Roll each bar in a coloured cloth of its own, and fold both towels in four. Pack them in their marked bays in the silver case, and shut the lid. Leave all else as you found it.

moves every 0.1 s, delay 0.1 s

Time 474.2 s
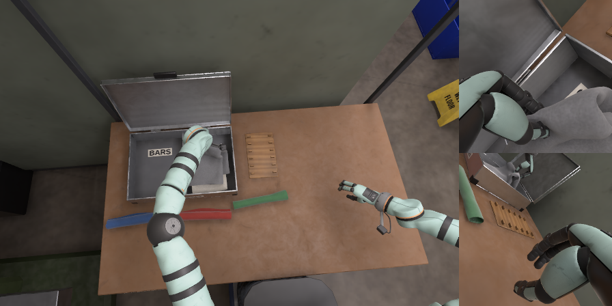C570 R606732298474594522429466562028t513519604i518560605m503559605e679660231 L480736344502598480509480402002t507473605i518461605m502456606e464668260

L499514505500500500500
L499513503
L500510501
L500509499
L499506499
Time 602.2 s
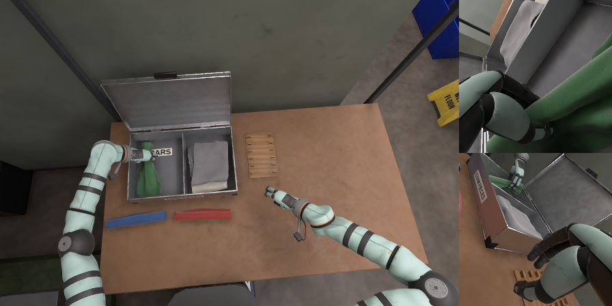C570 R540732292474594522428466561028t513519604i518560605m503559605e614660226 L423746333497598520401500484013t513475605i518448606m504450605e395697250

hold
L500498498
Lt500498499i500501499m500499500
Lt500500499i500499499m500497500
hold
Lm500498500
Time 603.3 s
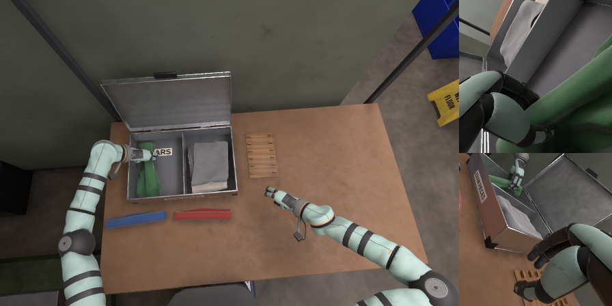C570 R540732292474594522428466561028t513519604i518560605m503559605e614660226 L423746333497598520401500484020t513477605i518444606m504445606e395697251

Lt501493499i500505499m500503499
Lt501488497i499508497m500505498
Lt501483495i499510497m500506498
Lt501485495
Lt501489497i500507498m500503499
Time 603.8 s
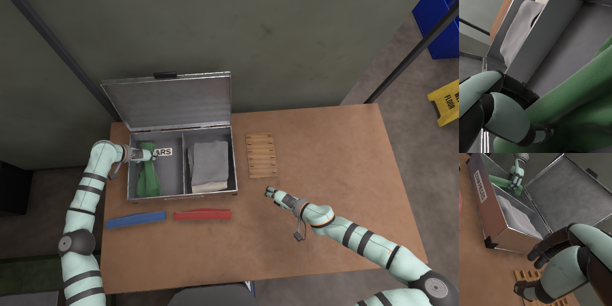C570 R540732292474594522428466561028t513519604i518560605m503559605e614660226 L423746333497598520401500484018t513476605i518445605m504446605e395697251

Lt500497499i500504499
Lt500499500i500503499
Lt500499500i500503500
Lt500499500i500502500m500499501
Lt500501500i500501500
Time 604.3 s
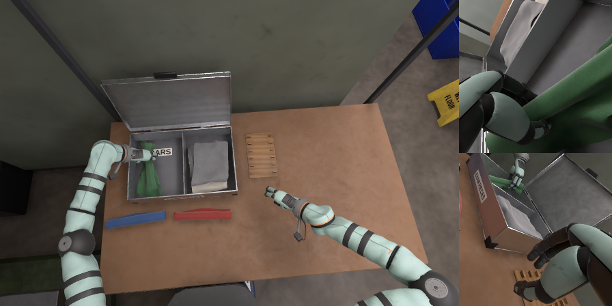C570 R540732292474594522428466561028t513519604i518560605m503559605e614660226 L423746333497598520401500484009t513470603i518448605m504450604e395697251

hold
hold
Lt500499500
Lt500499500i500501500
hold
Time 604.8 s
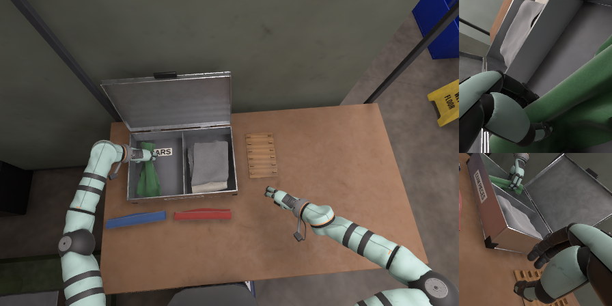C570 R540732292474594522428466561028t513519604i518560605m503559605e614660226 L423746333497598520401500484013t513474604i518447605m504449605e395697251

Lt500499500
hold
hold
hold
hold
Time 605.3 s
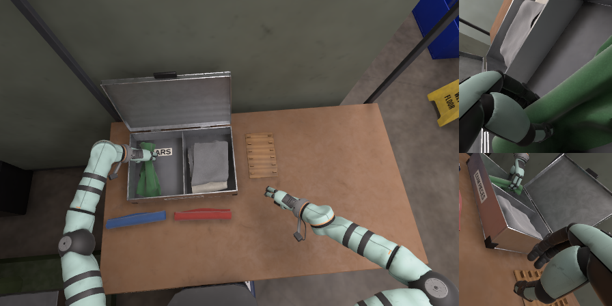C570 R540732292474594522428466561028t513519604i518560605m503559605e614660226 L423746333497598520401500484016t513476605i518446606m503448605e395697251

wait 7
L500499498
L500500498
L500503499
L500506499m500501500
L500508499
L499510500
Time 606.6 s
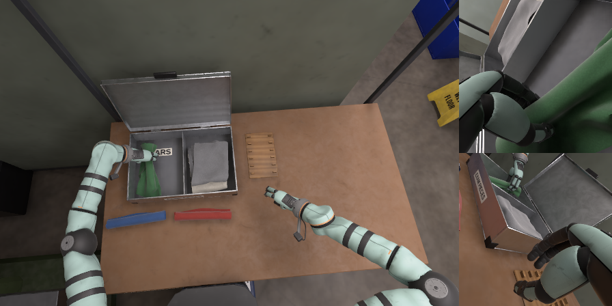C570 R540732292474594522428466561028t513519604i518560605m503559605e614660226 L423748333497598520401500484016t513476605i518446606m503448606e396698251

L500509500
L500507499
L500504498
L500501498
hold
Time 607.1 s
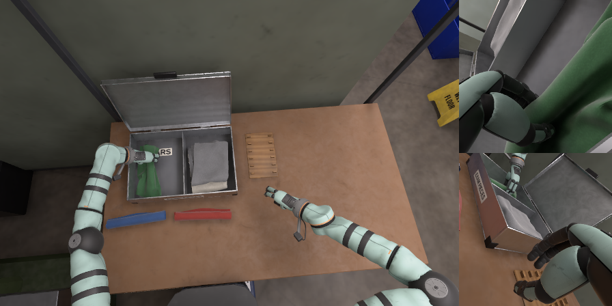C570 R540732292474594522428466561028t513519604i518560605m503559605e614660226 L423754334497598520401500484017t513476605i518446606m503446606e400700252

hold
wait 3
L500496498
hold
L500497498
hold
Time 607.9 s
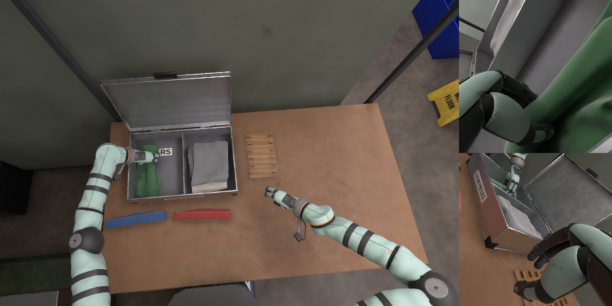C570 R540732292474594522428466561028t513519604i518560605m503559605e614660226 L423754334497598520401500484017t513476605i518446606m503446606e400700252

hold
Lt500498500i500500499m500501499
Lt500502500i500496500m500497499
L500497498t500507500i500492500m500492499
Lt500508499i500491500m500491499
hold
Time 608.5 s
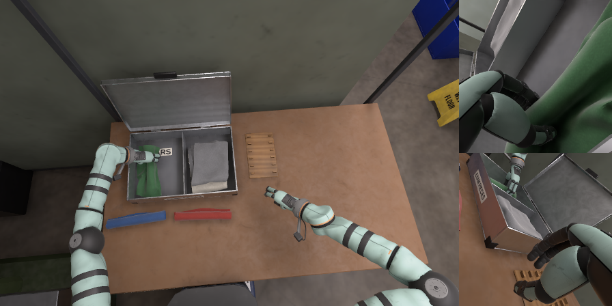C570 R540732292474594522428466561028t513519604i518560605m503559605e614660226 L423754334497598520401500484027t513481605i518441605m503441606e400700252

hold
Lt500501500
hold
L500498498
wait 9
L500497497
L500494497
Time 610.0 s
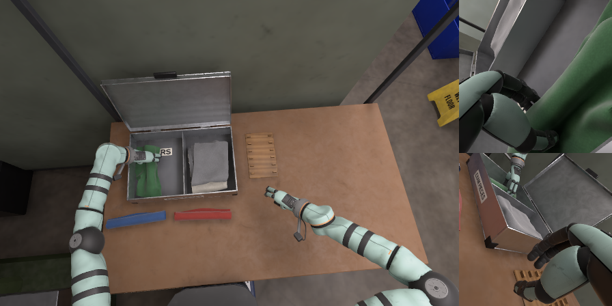C570 R540732292474594522428466561028t513519604i518560605m503559605e614660226 L423754334497598520401500484036t513485604i518436605m503436605e400700252

L500489497
L500485496e494492499
L500484496e494491498
L500484496
L500487497
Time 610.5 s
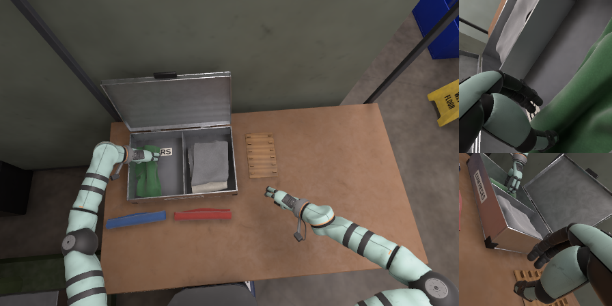C570 R540732292474594522428466561028t513519604i518560605m503559605e614660226 L423749333496598520401500484036t513485604i518436605m503436605e396697251

L500492497
hold
hold
hold
L500498498t500495500i500505500m500505500
L499498497499500500500
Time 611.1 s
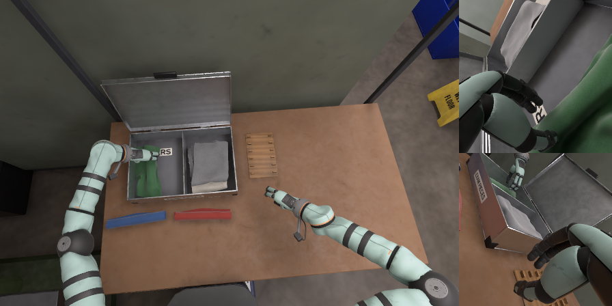C570 R540732292474594522428466561028t513519604i518560605m503559605e614660226 L423745333497598520401500484036t513485604i518436605m503436605e395696251

L499498494498501500500t500495500i500505500m500505500
L499498492497501499500t500496500i500505500m500505500
L498498491496501499500t500496500i500505500m500505500
L498498490496502499500t500496500i500505500m500505500
L498499490496503500500t500496500i500505500m500505500
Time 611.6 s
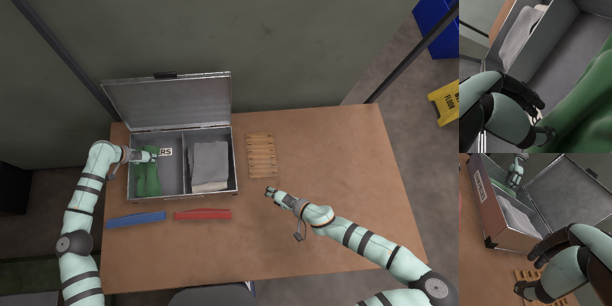C570 R540732292474594522428466561028t513519604i518560605m503559605e614660226 L422745331498599517401500485024t513479604i518443605m503443605e394696250

L498499490495503500500t500496500i500505500m500505500
L498499490495502499500t500496500i500505500m500505500
L499499490495502499500t500495500i500505500m500505500
L499500492t500495500i500505500m500505500
L499500494498501500500t500495500i500505500m500505500
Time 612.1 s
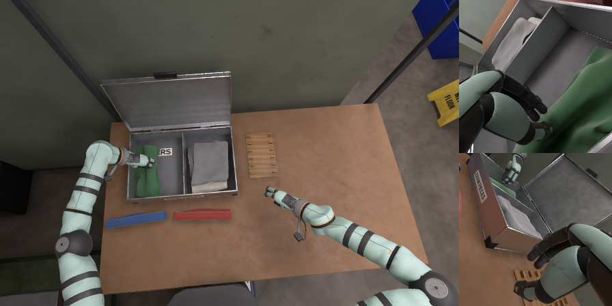C570 R540732292474594522428466561028t513519604i518560605m503559605e614660226 L421746325499600507401500490010t513473605i518451605m503451605e394696250

L499500496t500495500i500506500m500506500
L500500498t500495500
Lt500495500
L500499498t500497499i499504499m500502499
Lt500492497i499507497m500503498
